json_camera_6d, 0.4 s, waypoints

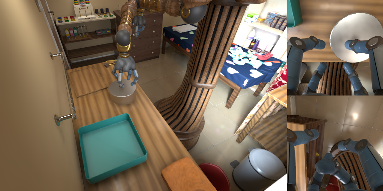R -62 -596 1516, -15 71 69, 97 24 -4, 19, tips 0 -64 179, 23 0 179, 0 -26 113, -22 -1 179. L -116 -90 995, -4 75 66, -94 -24 22, 70, tips 0 45 179, 45 0 179, 0 -45 179, -45 0 179. Base. Camera 798, 1 -74 -67
{"right": {"position": [-0.062, -0.596, 1.516], "rotation": [0.195, -0.661, 0.725, 0.970, 0.240, -0.042], "gripper": 0.019, "thumb": [0.000, -0.064, 0.179], "index": [0.023, 0.000, 0.179], "middle": [0.000, -0.026, 0.113], "ring": [-0.022, -0.001, 0.179]}, "left": {"position": [-0.116, -0.090, 0.995], "rotation": [-0.328, 0.613, -0.718, -0.944, -0.243, 0.224], "gripper": 0.070, "thumb": [0.000, 0.045, 0.179], "index": [0.045, 0.000, 0.179], "middle": [0.000, -0.045, 0.179], "ring": [-0.045, 0.000, 0.179]}, "base": [0.000, 0.000, 0.000]}

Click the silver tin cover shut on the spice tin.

{"right": {"position": [-0.062, -0.597, 1.516], "rotation": [0.195, -0.662, 0.724, 0.970, 0.240, -0.042], "gripper": 0.018, "thumb": [0.000, -0.064, 0.179], "index": [0.023, 0.000, 0.179], "middle": [0.000, -0.026, 0.113], "ring": [-0.022, 0.000, 0.179]}, "left": {"position": [-0.103, -0.076, 0.974], "rotation": [-0.327, 0.613, -0.719, -0.944, -0.239, 0.225], "gripper": 0.070, "thumb": [0.000, 0.044, 0.178], "index": [0.045, 0.000, 0.178], "middle": [0.000, -0.044, 0.178], "ring": [-0.046, 0.000, 0.178]}, "base": [0.000, 0.000, 0.000]}
